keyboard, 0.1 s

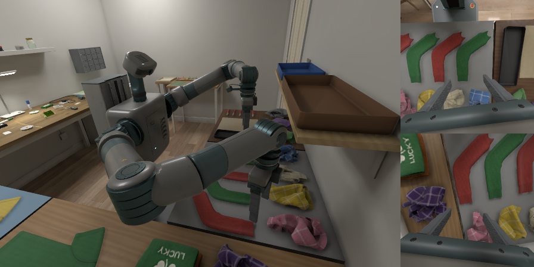R 164 495 435, 0 100 0, 58 0 82, 96. L 204 428 866, 0 100 1, 16 -1 99, 97. Camera 1377, -2 46 89, 100 5 0

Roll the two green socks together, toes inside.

R> f2 w7 e3 x7 L> a10 f6 s6 q1 x8
